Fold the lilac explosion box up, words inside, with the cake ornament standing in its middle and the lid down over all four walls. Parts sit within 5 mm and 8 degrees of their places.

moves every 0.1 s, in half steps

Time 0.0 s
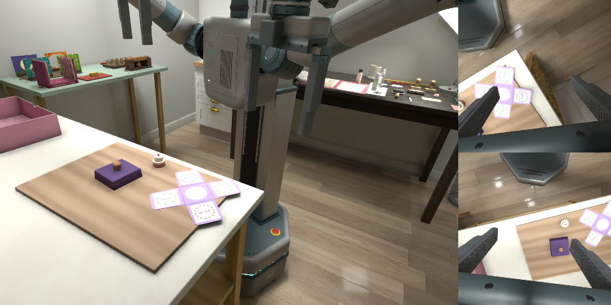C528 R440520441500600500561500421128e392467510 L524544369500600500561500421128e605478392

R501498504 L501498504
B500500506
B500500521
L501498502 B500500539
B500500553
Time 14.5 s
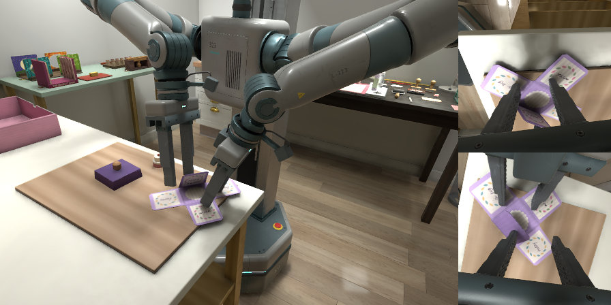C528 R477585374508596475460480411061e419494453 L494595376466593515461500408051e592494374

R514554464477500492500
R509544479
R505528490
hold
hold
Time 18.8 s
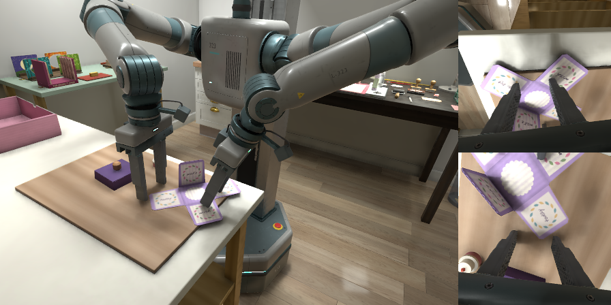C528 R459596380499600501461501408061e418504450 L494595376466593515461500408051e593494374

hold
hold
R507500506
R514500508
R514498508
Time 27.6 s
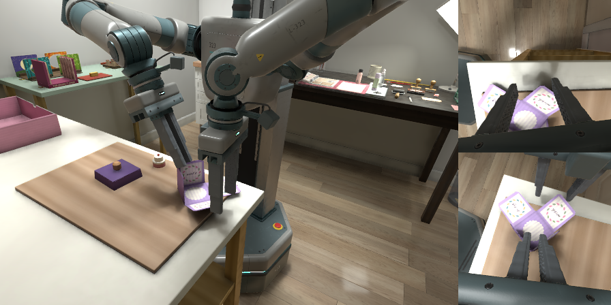C528 R478578383540590482461499408014e399505461 L501588365502600500461500408060e572476376

L482452548505502502500
L479456557510500505500
L475470568518500508500
L471488574525500509500
L470508578532500511500
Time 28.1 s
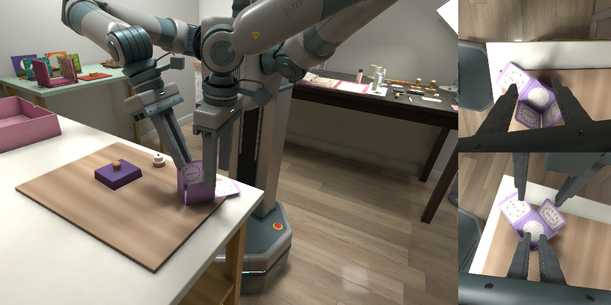C528 R478578383540590482461499408014e399505461 L497581376498600508461506408060e573473377

L470524576536500514500
L473542568536500514500
L479552556533500513500
L485554538523500508500
L491544525
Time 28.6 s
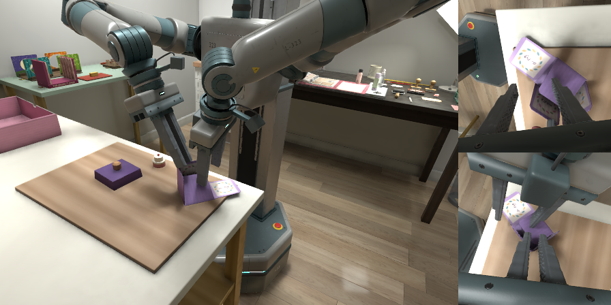C528 R478578383540590482461499408014e399505461 L492589389490595530460524412060e573484371

L494528513
hold
hold
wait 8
L500498500
L502486495
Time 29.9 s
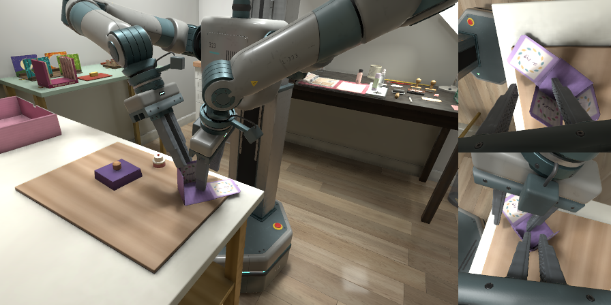C528 R478578383540590482461499408014e399505461 L491592391489594532460525412060e572486370

L506472487498500501500
L511456472488500496500
L516448459477500492500
L522452446469500486500
L524462441466500485500
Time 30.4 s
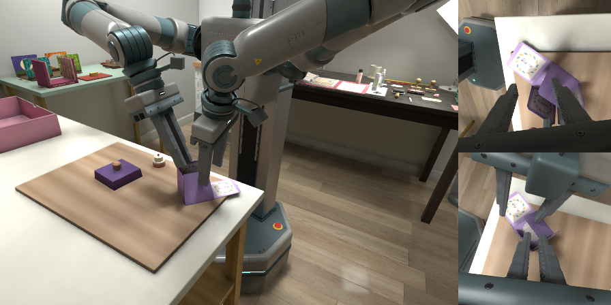C528 R478578383540590482461499408014e399505461 L493585384492597522460518410060e574480374

L524478441469500486500
L521490449474500489500
L513498467
L506500483
hold
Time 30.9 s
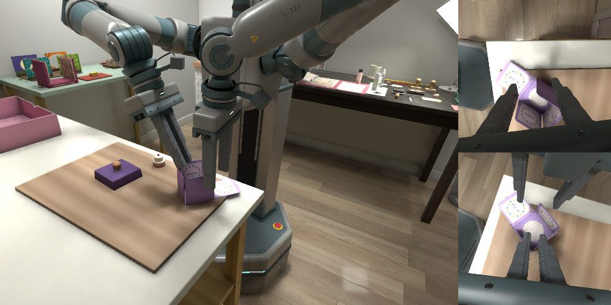C528 R478578383540590482461499408014e399505461 L497582375499600507461506408060e572474377

L500500500497500499500
hold
hold
hold
L511506506
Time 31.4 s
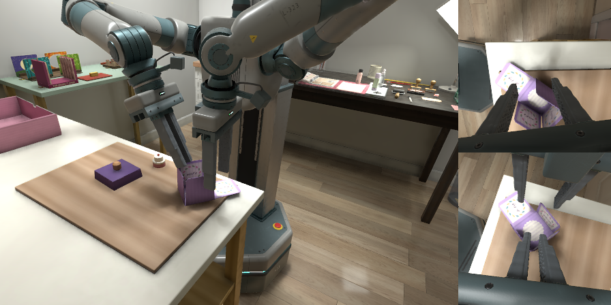C528 R478578383540590482461499408014e399505461 L497582375499600506461505408060e572473377

L524516512497500499500
L542530520493500498500
L555542526490500497500
L561550530490500497500
L558552527491500499500
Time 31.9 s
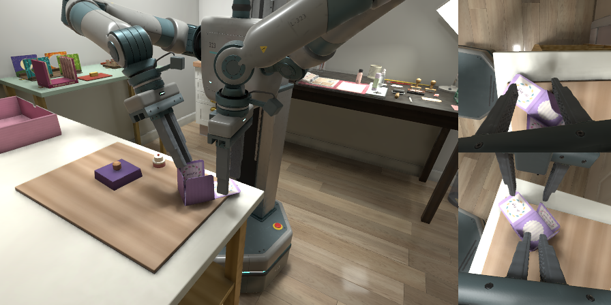C528 R478578383540590482461499408014e399505461 L505589378500600501461501408060e576474378

L540548519
L521540511
L506528504
L501518502
hold
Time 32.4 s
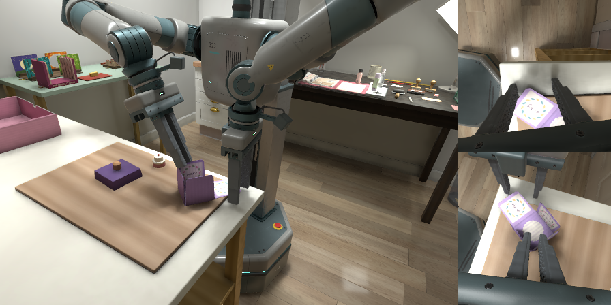C528 R478578383540590482461499408015e399505461 L511597381500600499461499408060e577477376

L498502501
L493500498
L488498496
L488496496
L490492497
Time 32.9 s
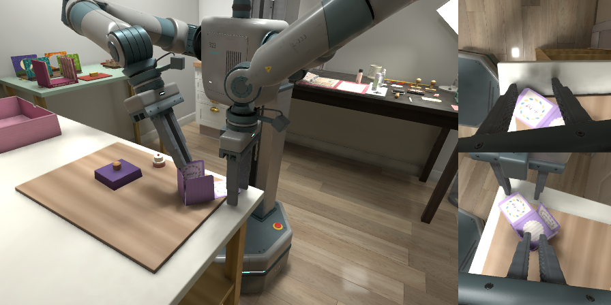C528 R478578383540590481461498408014e399505461 L510597380501600499461500408060e575477376

L490486497
L493480498498498501500
L490474497
L490468497
L486462497
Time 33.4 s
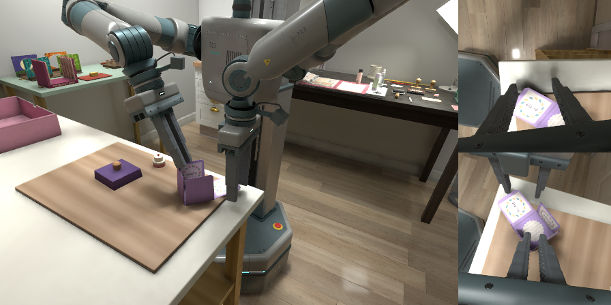C528 R478578383540590481461498408014e399505461 L509593380502600499461500408060e575475377

L481456495
L473452491
L465450488
L455452483498498507500
L444456479495500510500
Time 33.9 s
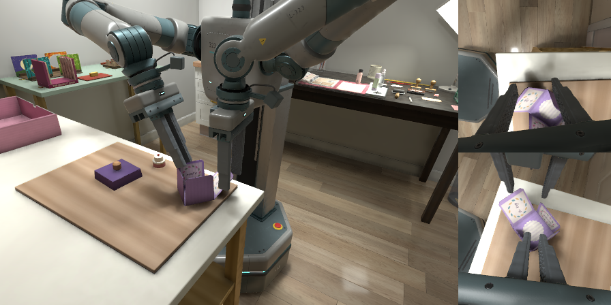C528 R478578383540590481461498408015e399505461 L504584378501600499462499408060e575471380

L434472474493500520500
L426486471489500526500
L424508472487500533500
L424522472486500536500
L434540474486500536500
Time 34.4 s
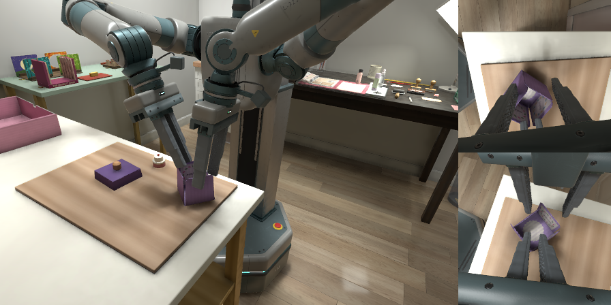C528 R478578383540590481461498408014e399505461 L489582372483598491463486408060e573471379

L447552480486500531500
L463554487492500523500
L476546494
L487528499
hold
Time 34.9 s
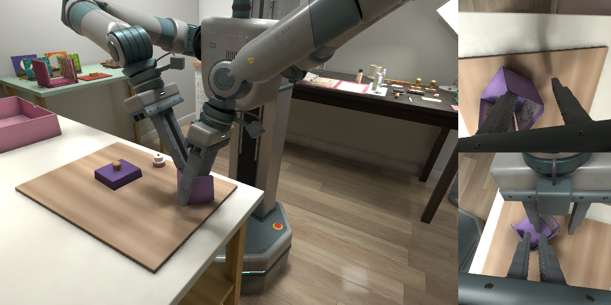C528 R478578383540590481461499408014e399505461 L482592369469594486466475409060e571478374

L498502501
hold
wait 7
L501498502
L506486504
L514472508499500498500
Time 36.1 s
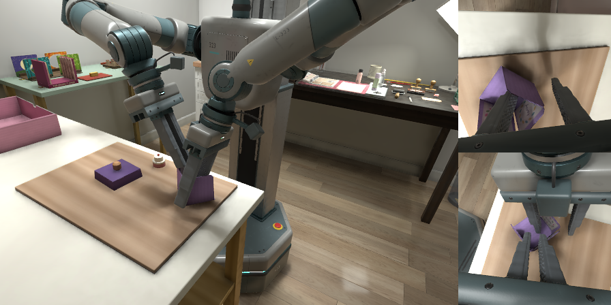C528 R478578383540590481461499408014e399505461 L482592369469594486466475409060e571478374

L530456512504500488500e521472520
L543446517508500476500e508462525
L554452524513500467500e499462524
Re506506493 L560462528515500466500e494470517
L558480527514500469500e500492504
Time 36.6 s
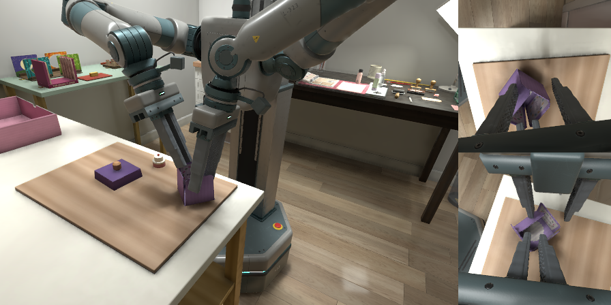C528 R478578383540590481461498408014e399505461 L490583372483598491463486408060e573471379

L552490523511500474500e506512493
L534498517e505520490
Le502514493
L506500504
hold
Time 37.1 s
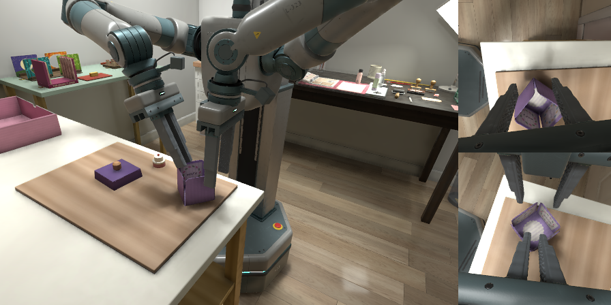C528 R478578383540590482461499408014e399504461 L497582375494600496462495408060e575473378

hold
R500504504 L501482502
R500492504 L503464501499500498500
R501482504 L513440495
R500470506503500501503 L530430488501500497500
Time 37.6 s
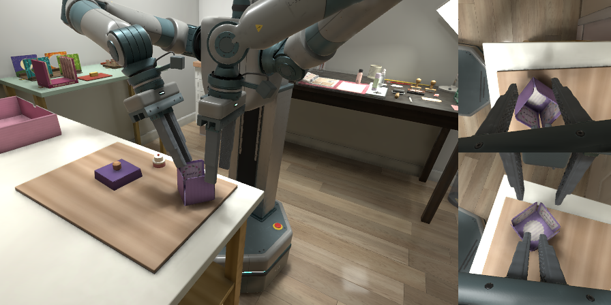C528 R478577383540590483461499408015e400504461 L498578375495600496462495408060e577471380

R496464512501500504500 L561442476501500497500
R487464522503500507508 L589466465503500497500
R468478540507500519500 L608488458504500494500
R452490559514500529509 L613498454
R439502575516500537500e514434518 L607500456502500493500
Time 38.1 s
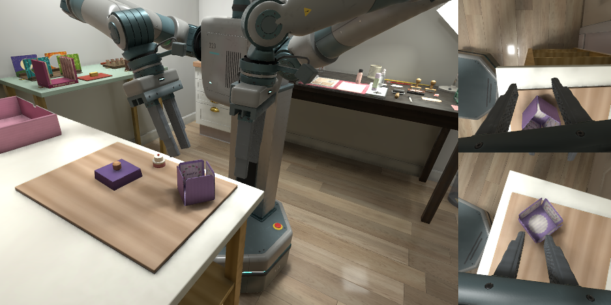C528 R475572388532594486461500408035e400496463 L515571367497600499461498408060e597477384

R434504584517500538508 L598498460502500493500
R433504586518500540500 L578498469
R432508584517500538503 L555498476
R438524578515500533500 L532500488
R447542568511500523500 L515500494
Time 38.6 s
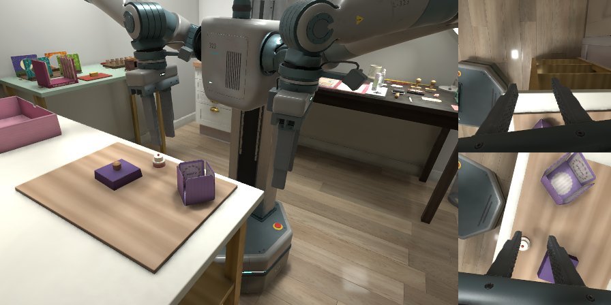C528 R461574404506600497461500408046e402484468 L530571361499600500461500408060e610486387

R460550552
R475544535
R488528520501500502500
hold
hold
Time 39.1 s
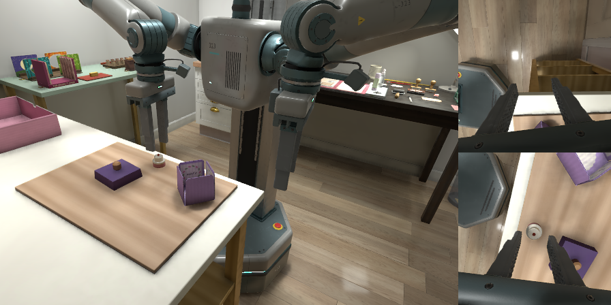C528 R456582411500600500461500408046e400485469 L531571360500600500461500408060e610486387

R499500503
R499500503
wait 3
L501496504
hold
hold
